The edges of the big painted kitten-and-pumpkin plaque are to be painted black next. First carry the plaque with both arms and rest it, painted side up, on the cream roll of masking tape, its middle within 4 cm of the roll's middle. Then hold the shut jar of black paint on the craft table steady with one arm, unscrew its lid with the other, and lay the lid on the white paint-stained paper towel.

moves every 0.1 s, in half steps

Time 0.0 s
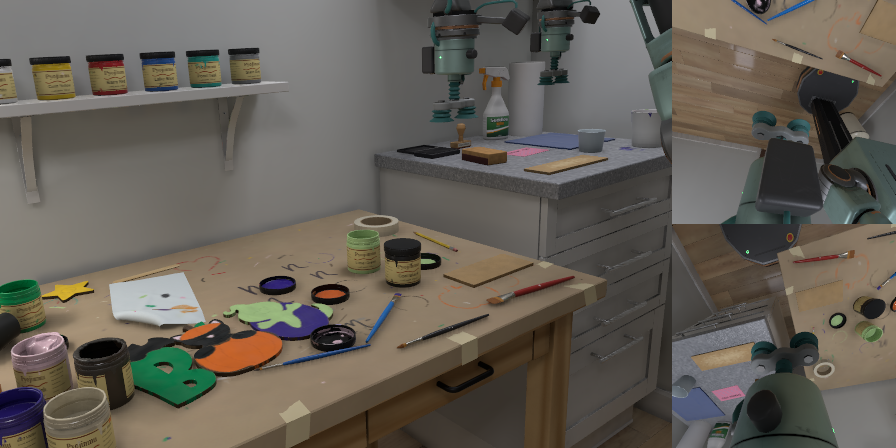C517 R604526558501600500420500440040e677463555 L540529462500600501580500560040e607457491

hold
R494504494496504501500 L489508501500498500500
R485512487491510503500 L472522502501492503500
R472522481486514504500 L451538503503486503500
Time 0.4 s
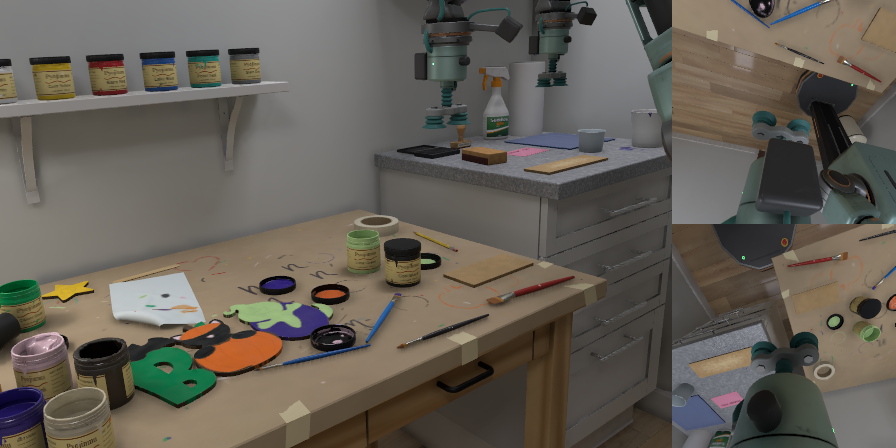C517 R602528556499600495417496444040e676464556 L536532462499600501577500563040e605458491

R464530474479520506500 L436552505503480505500
R460534468475524507500 L423560505502478507500
R460532468475526507500 L420564507504476508500
R460532468474526509500 L419566506506474508500
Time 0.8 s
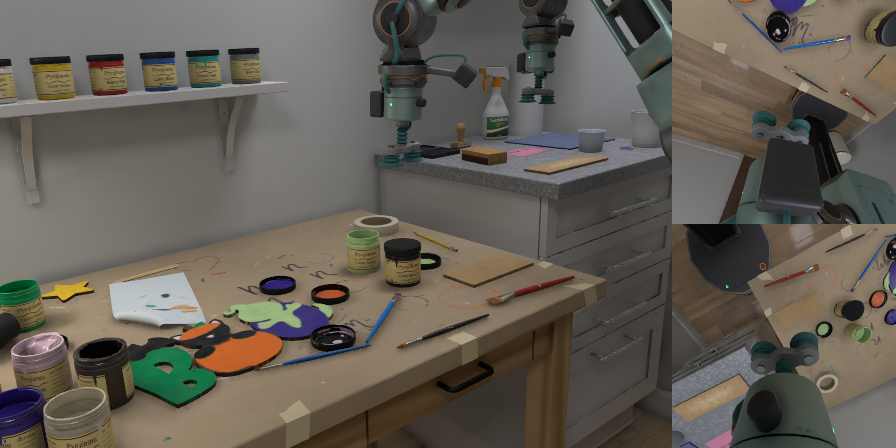C517 R593535549492597479409484461040e671473566 L520545463495600503566501575040e589462489

R461530469474526509500 L419566506504474508500
R463530470472526508500 L417564505504474508500
R463530472472526508500 L416564507503474509500
R465530472472526508500 L417566505505474510500
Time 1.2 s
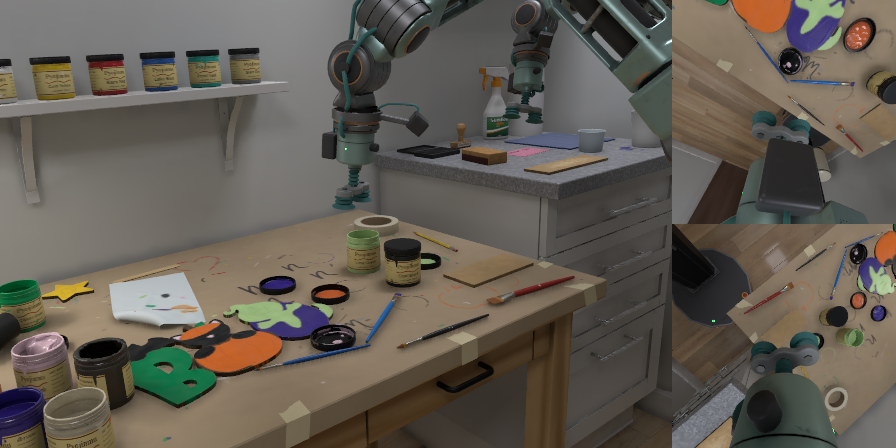C517 R585542543481591463405474484040e667485577 L502560464489599504550502587040e573469486

R465530472474526509500 L419566506506474508500
R465528470474526509500 L419564506504474508500
R465528472474526509500 L417564505503474509500
R466528475472526508500 L419562506503476509500
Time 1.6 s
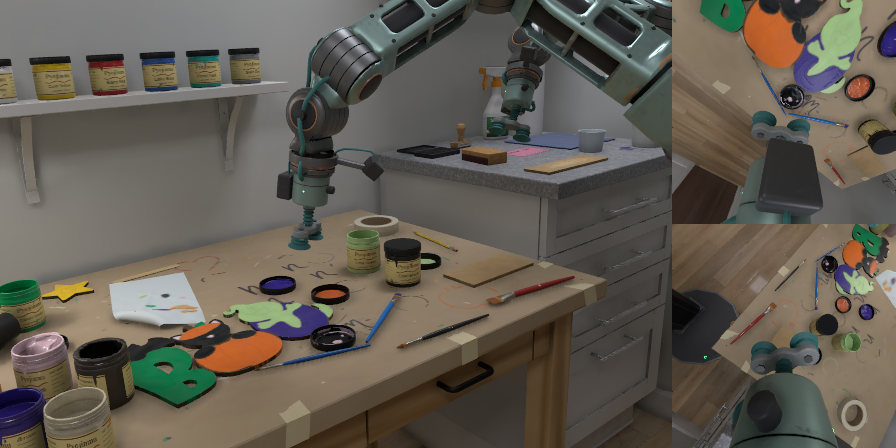C517 R578547537470583453405468505040e665498585 L487572465485599504535501594040e558480481

R467528473472526508500 L421560505504476508500
R467528473474526509500 L429554505504478508500
R467528473474526509500 L440546504504482508500
R469526473474526509500 L453536504502486507500
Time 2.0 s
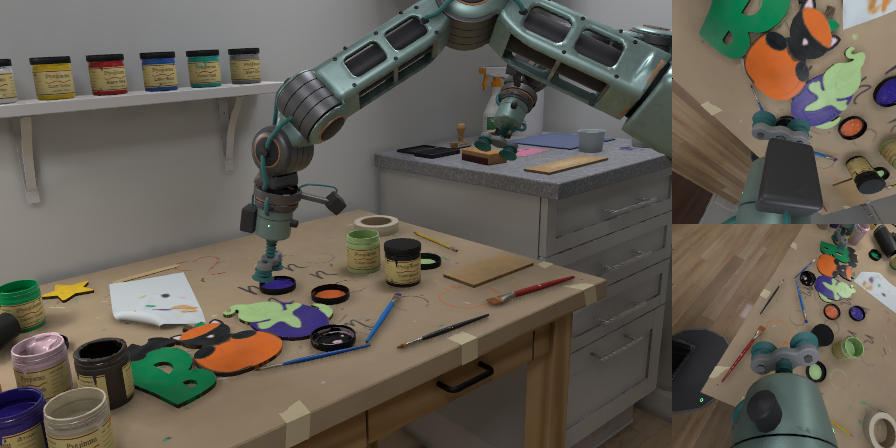C517 R570554530454569445411467532040e663513590 L470585466480598503519500598040e547492476

R469528473474528509500e490578512 L463528503503488505500
R466528475472528508500 L477518501
R467530473472526508500 L489506501501498503500
R467528473474526509500
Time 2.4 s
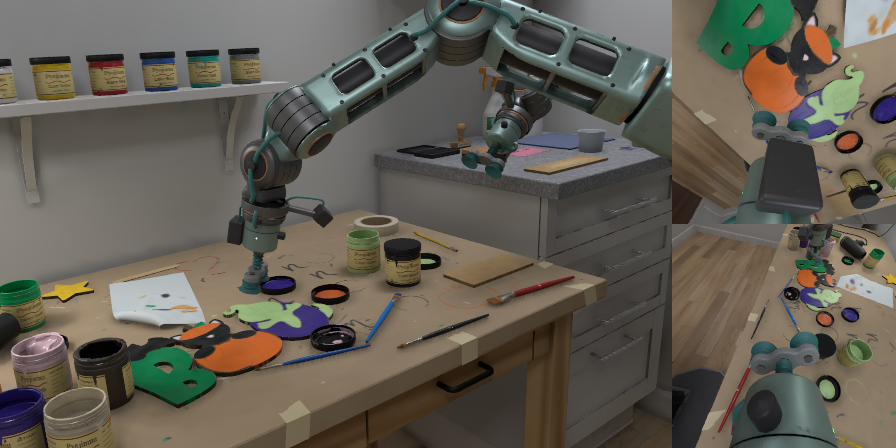C517 R562561524439555443422471555040e661529591 L466588466478597503514500599040e544497474

R467530473475526507500 L502498501
R465530470475526507500
R463532470474526509500
R463532470474526509500
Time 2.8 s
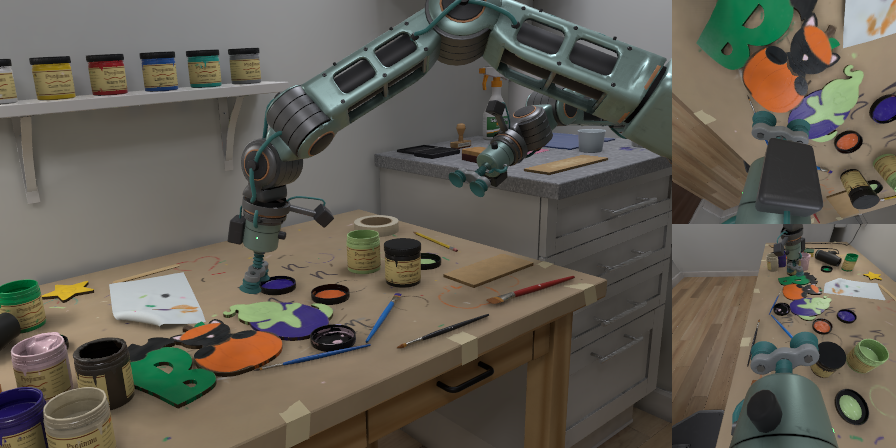C517 R554567518426541447436480574040e658544589 L466588466478597504514500599040e544497474

R461534469474528509500
R461532469476526509500
R461532469477524507500
R465530472479524506500
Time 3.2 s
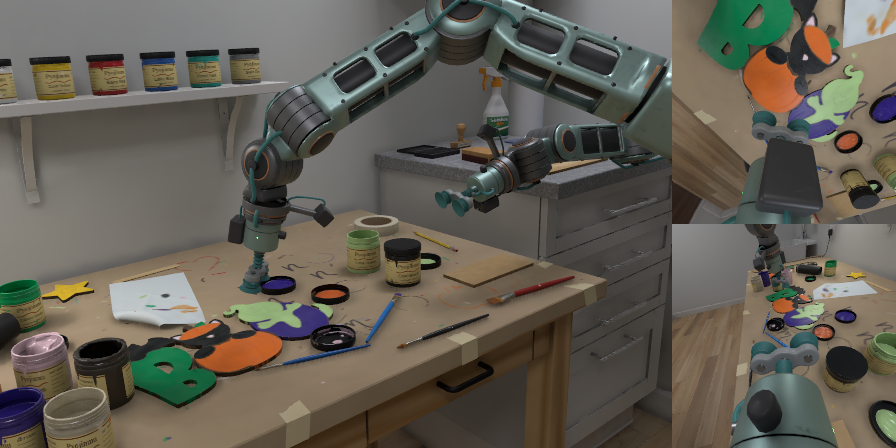C517 R546574512415529456452492587040e655558581 L466588466478597504514500599040e544497474

R470528474481522507500
R476524478486516506500
R480518483488512505500e494540467
R488510490492508504500
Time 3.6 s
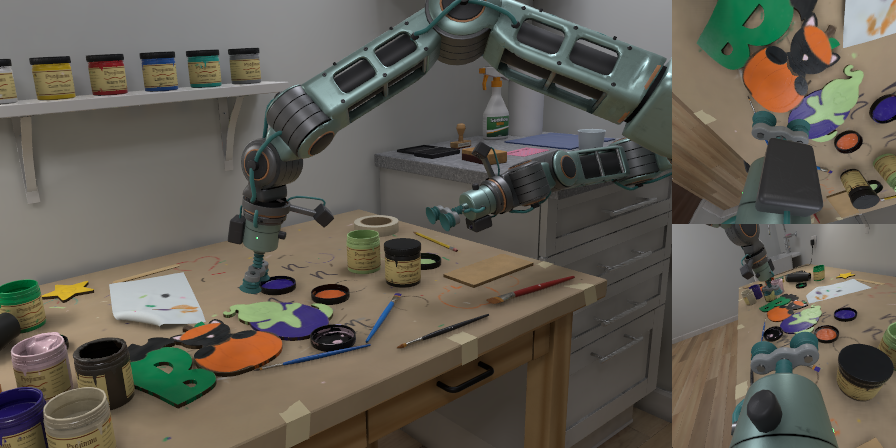C517 R541579507409521463462500593040e652568573 L466588466478597504514500599040e544497474

R495504494
hold
hold
R502500501 L500500500
R502510501e500510500 L500510500e500514506
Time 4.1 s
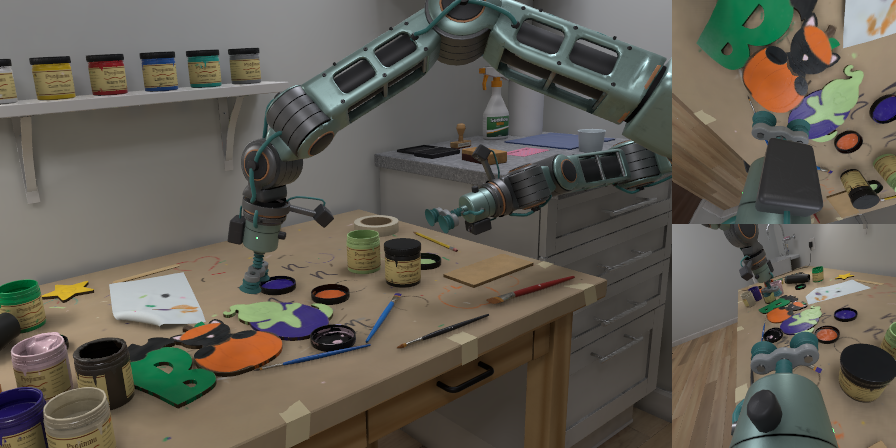C517 R541579507409521464463500593040e652570572 L466589466478597504514500599040e544497474

R500526500e500526500 L500526500e500530506
R499542502e500540500 L500540500e499542502
R500552500e501546498 L500552500e498548499
R500548500e501546498 L500548500e498546499
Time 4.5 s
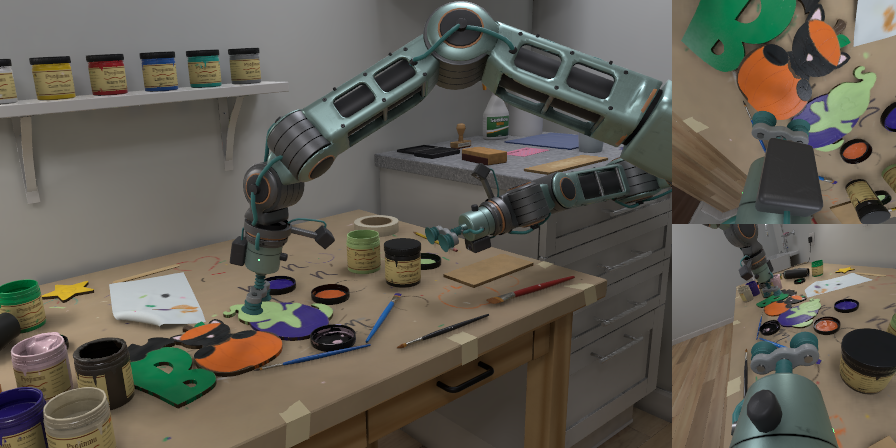C517 R541588507409521464463500593040e652577572 L466597466478597503514500599040e544505475

R500544500e501544498 L500544500e500544500
R502540501e500542500 L502540501e500542500
R502540501e500540500 L502540501e500540500
R500532500e497536501 L500532500e502534501
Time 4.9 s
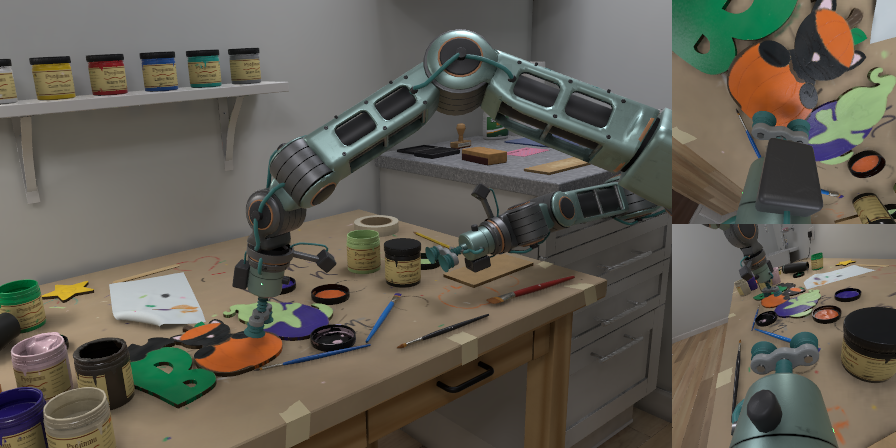C517 R541598507409521464463500593040e653587572 L466607466478597504515500599040e543515475

R500518500e497526501 L500518500e504524499
hold
hold
hold
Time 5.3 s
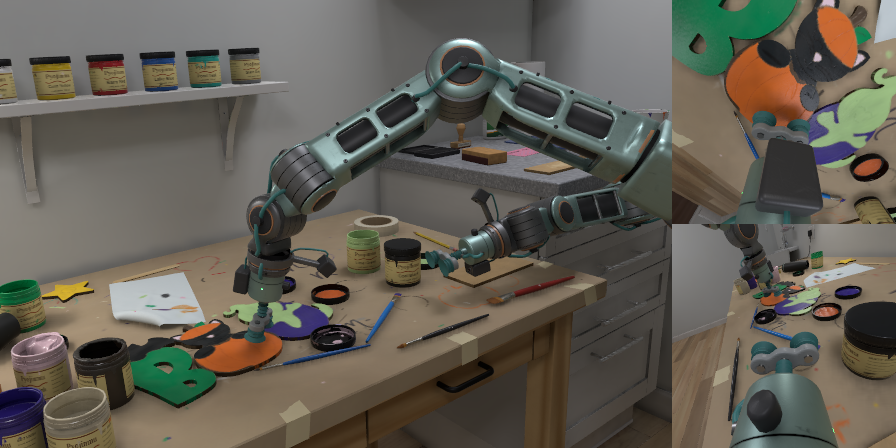C517 R541599507409521464463500593040e652590572 L466608466477597504514500599040e544517475

hold
L500500500500500500460
L501502498
L502506494
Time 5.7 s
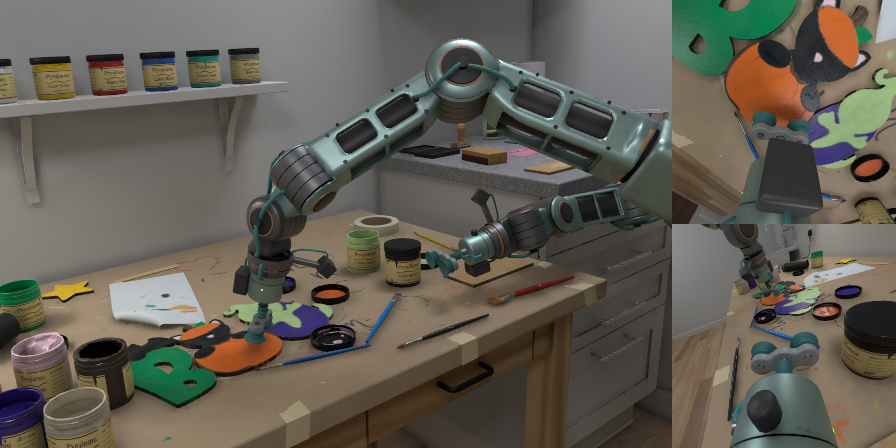C517 R541599507409521464463500593040e652590572 L466608466477597504515500599000e544518475

L502508492
L502508492
L504508493
L504508493
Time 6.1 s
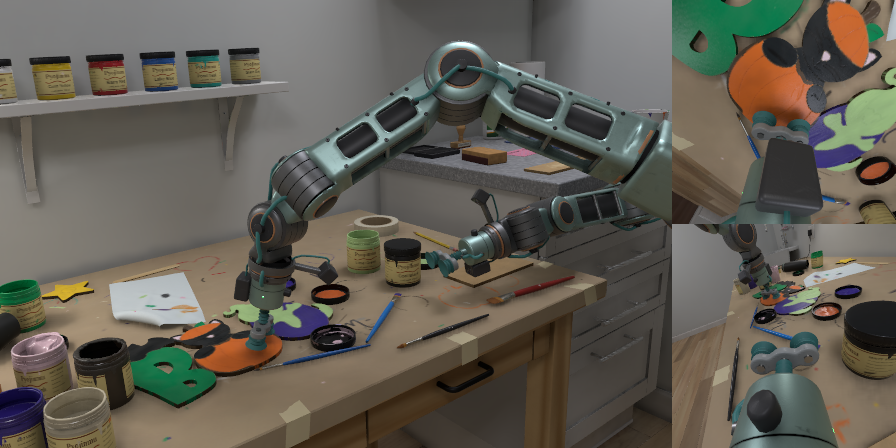C517 R541599507409521464463500593040e652590572 L467611464478597504514500599000e543518474

L502508492
L502508492
L504510495
L503510499
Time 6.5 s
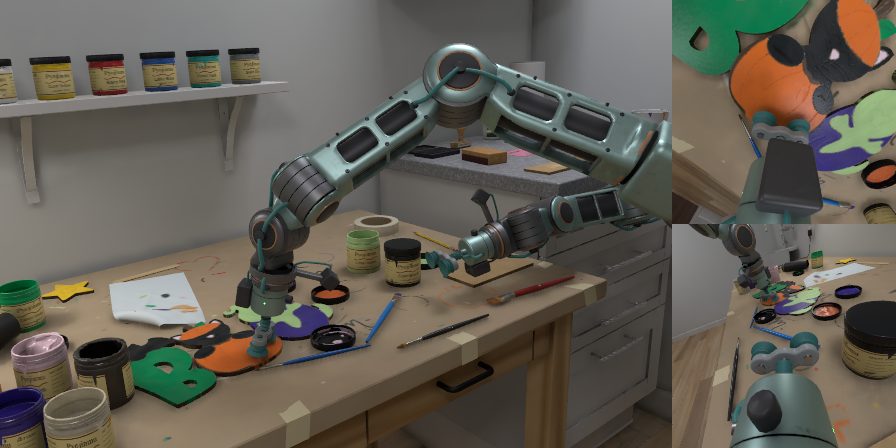C517 R540599507409521464463500593040e652590572 L467612463478597504514500599000e543519474

L500510500
L500510500
L500512500
L500512500
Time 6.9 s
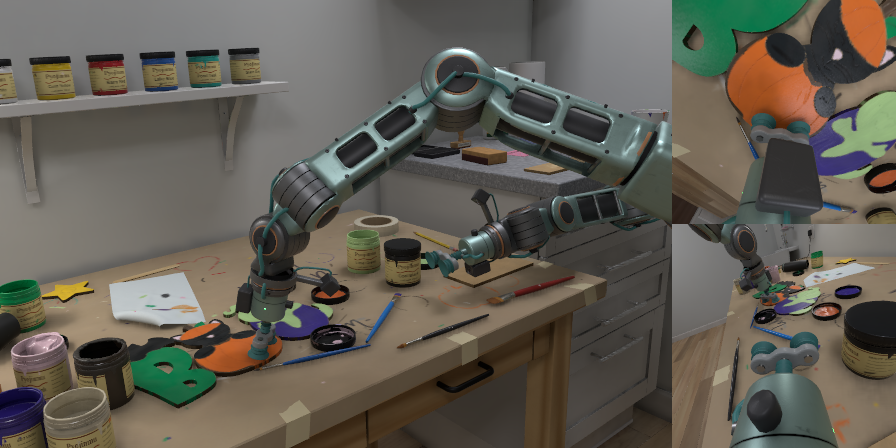C517 R541599507409521464463500593040e652590572 L467615463477597504515500599000e542520474

L500514500
L500498500
hold
hold
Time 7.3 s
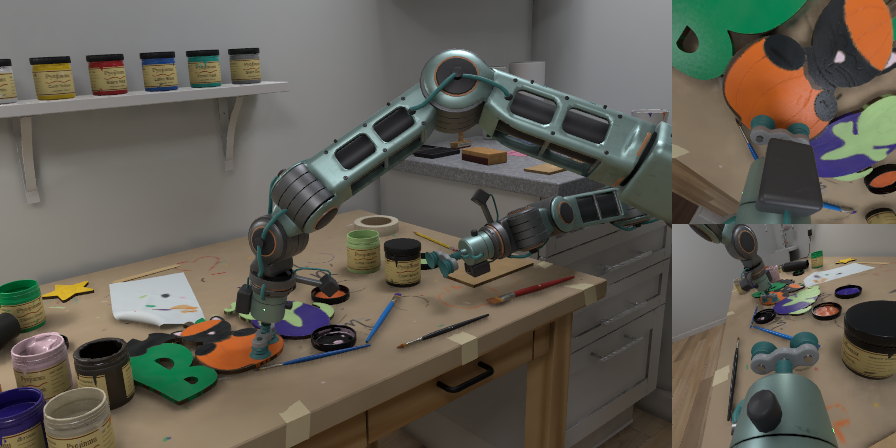C517 R541599507409521464463500593040e652590572 L467615463478598503514500599000e542521474

hold
hold
L500498500
L500498500499500502500
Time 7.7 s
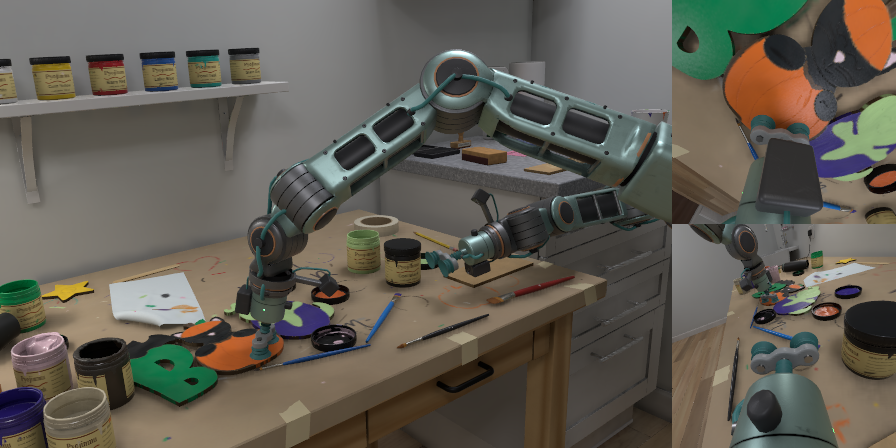C517 R541599507409521464463500593040e652590572 L467615463479598503514500599000e542521474

L501498498498500499500
L501498498499500496500
L500498500500500494500
L500498500498500493500
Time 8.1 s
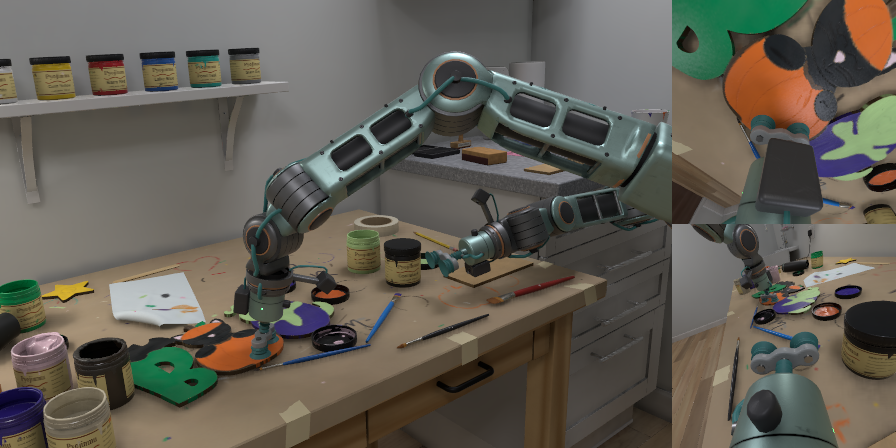C517 R541599507409521464463500593040e652590572 L467615463483598502514500599000e541522472

hold
hold
hold
L500500500
L500498500501500496500
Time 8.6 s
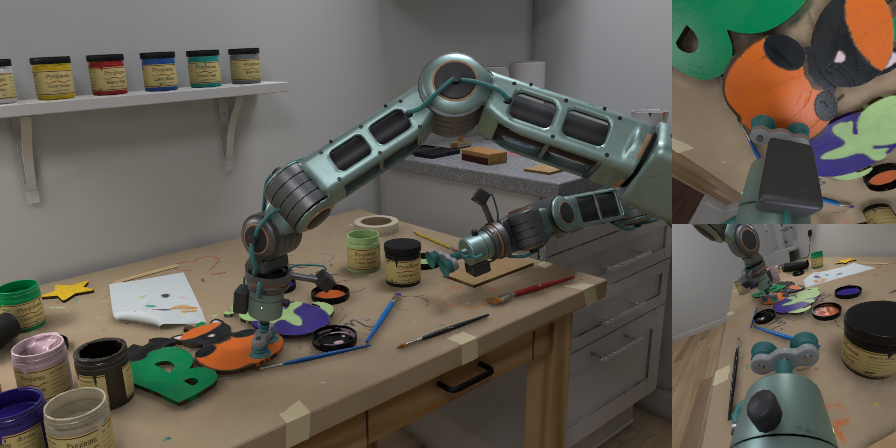C517 R541599507409521464463500593040e652590572 L467615463484599502514500599000e541522472

L503488503505500491500
L509478505506502487500
L526478510506506487500
L545484518505510491500
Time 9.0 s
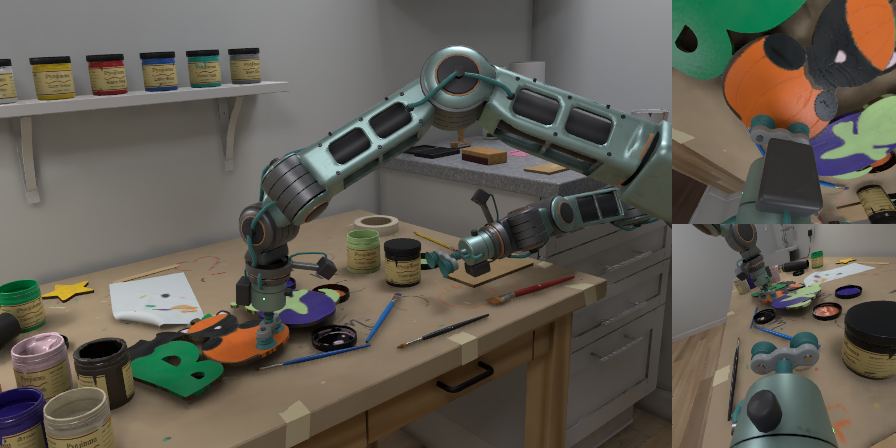C517 R540599507409521464463500593040e652590572 L471611464491599506516496599000e541519470

L555486524502510492500
L555488526500510492500
L554490523500512492500
R498502499 L554490523502512492500
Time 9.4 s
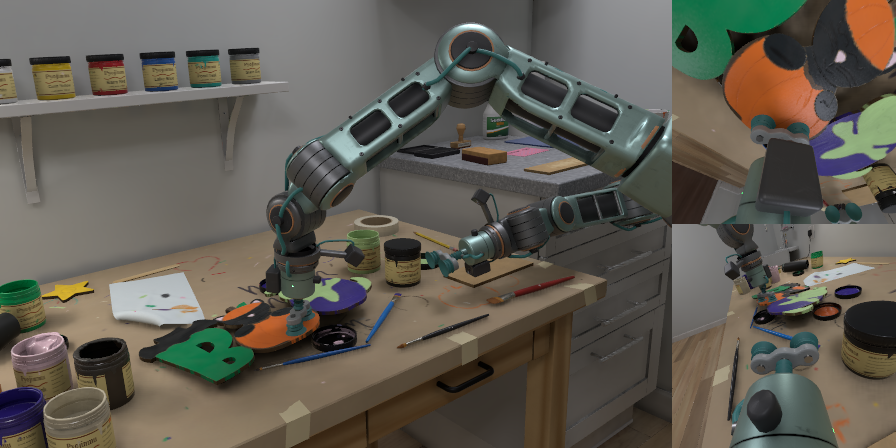C517 R541599507409521464463500593040e652590572 L483608470495600507524494597000e547512476

R495516496 L555490524502510492500
R488532492 L554490523500510492500
R476534488 L552492522500512492500
R467530484 L552494522502512494500
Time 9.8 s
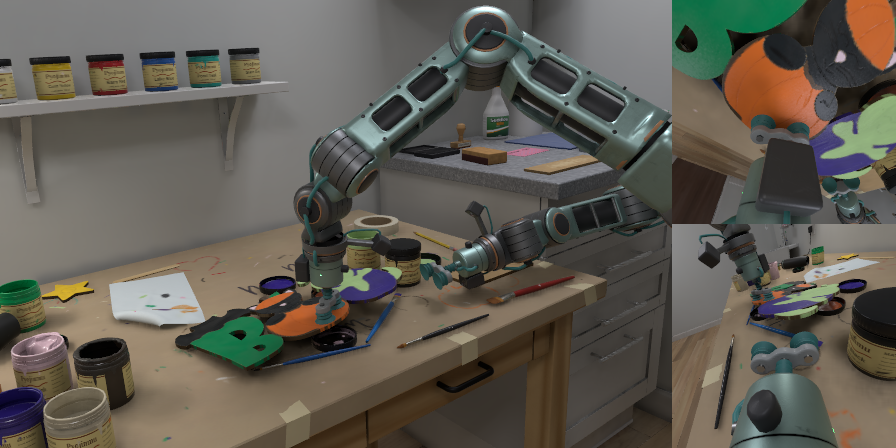C517 R537605505409520464463500593040e651592569 L494606475499600508531493595000e553507482

R460518481 L544494520502510494500e523488526
R457508482 L533494515500506494500
R459504483 L518498508
R467500485 L506500502501502496500
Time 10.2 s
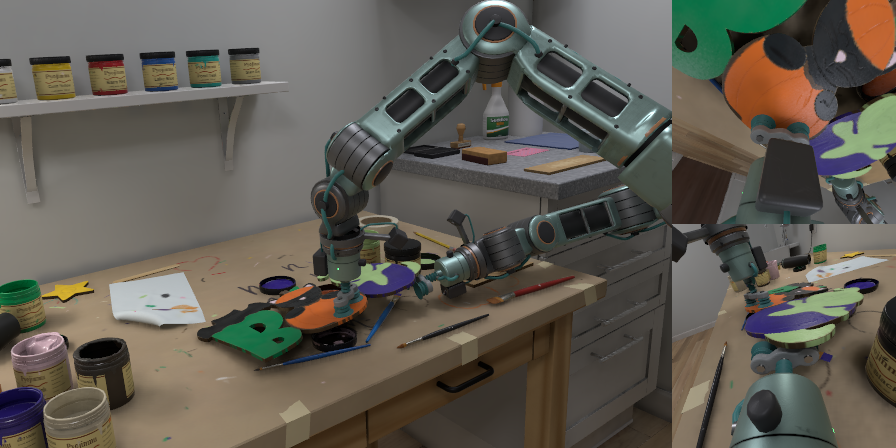C517 R528607501409520464463500593040e645591560 L500605478501600508534492594000e558505487

R482492492 L500500500
R494484498
R499484502
R499488502
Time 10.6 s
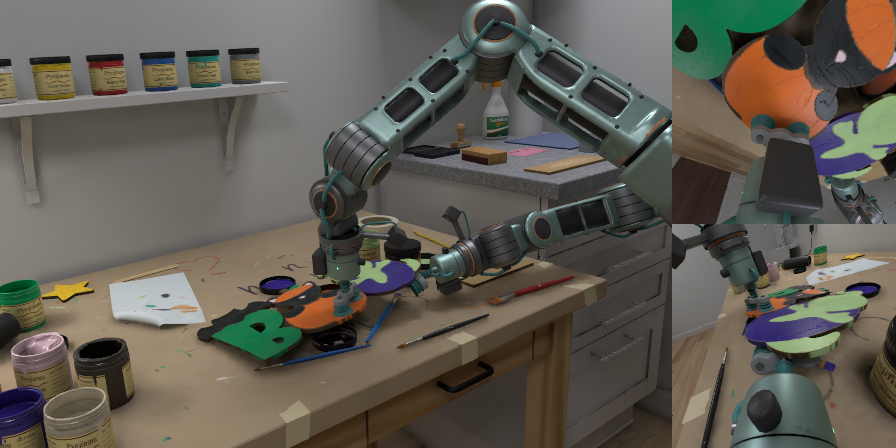C517 R527605501409521464463500593040e643589558 L500605478502600510534490594000e557504486

R498492499
hold
R498496499
hold
R500494500 L502502501
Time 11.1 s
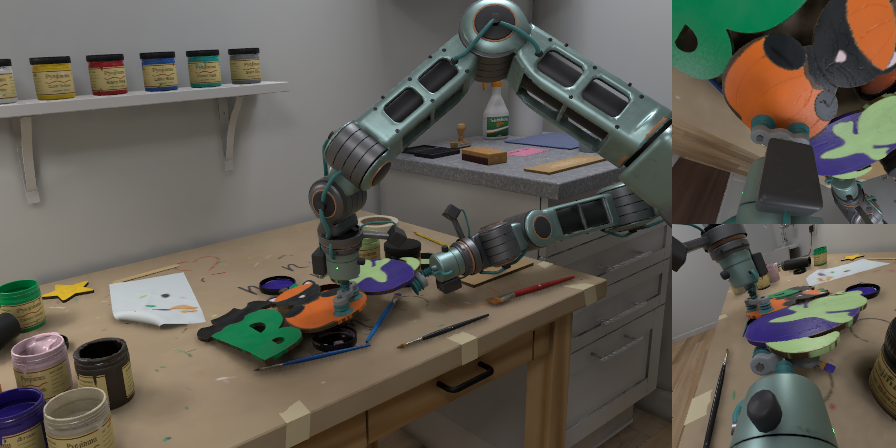C517 R527604501409520464463500593040e643588558 L500604477502599510533489594000e557504485

R501484503500502500500 L501488504496504505500
R504472508501506498500 L501468509495506511500
R507458511503508499500 L502444513494506519500
R510450516503512499500 L503430518496506526500
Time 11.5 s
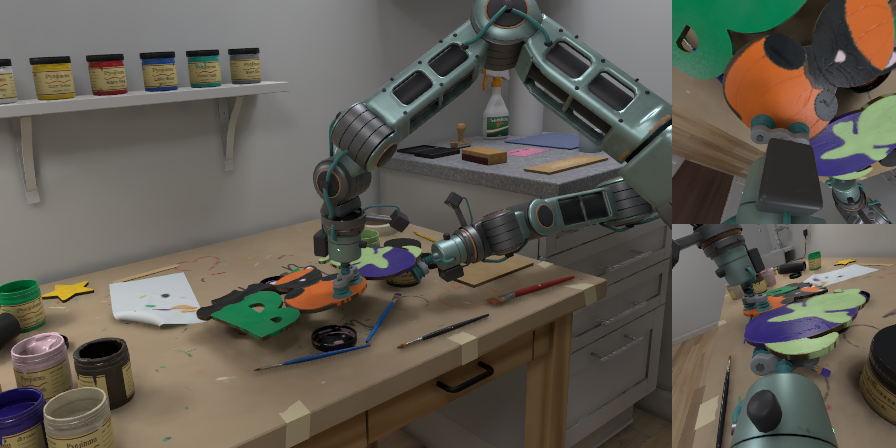C517 R527597503408521469468500595040e643586560 L500596480496600509537493593000e562500487

R514450523501518498500 L504430533497510524500
R515458532501524498500 L503440545496514520500
R518470543501530498500 L504458562498518514500
R520480550501534498500 L505472571499520510500
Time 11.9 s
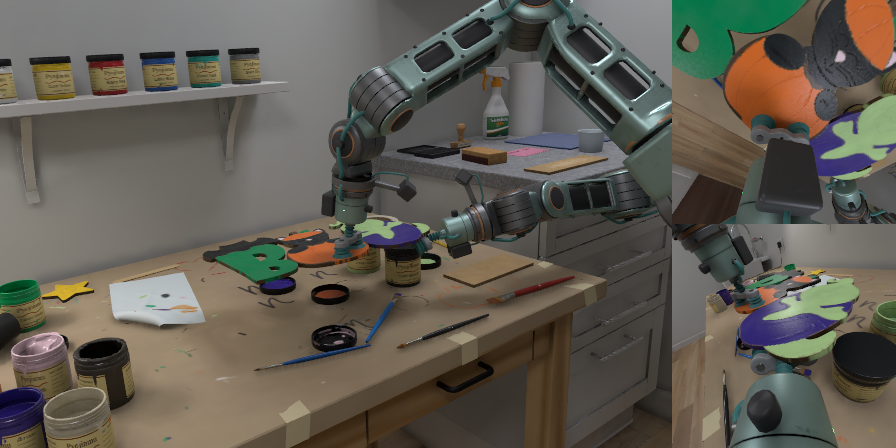C517 R531589510404523487487500599040e645584564 L501585491487599509548498588000e573494492

R522488551501536498500 L508482576500522508500
R521492553501536498500 L507488578500522506500
R519494552501536498500 L507492578503520505500
R517494552501538498500 L507494578503520505500
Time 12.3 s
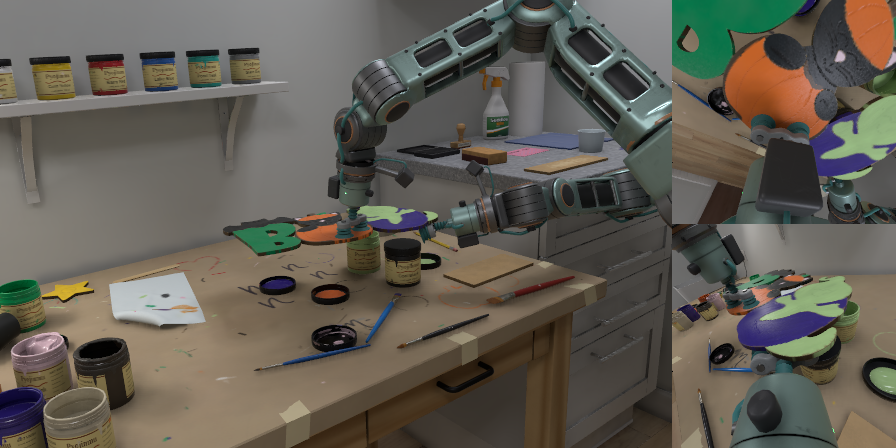C517 R535587520403524509509500600040e646584567 L502582505488599511561499580000e576495497

R517494552501538498500 L508494580503522505500
R520496550498538499500 L510492581503522505500
R522498551498536499500 L513494579502522507500e515516532
R524500550501534498500 L517496579503524505500
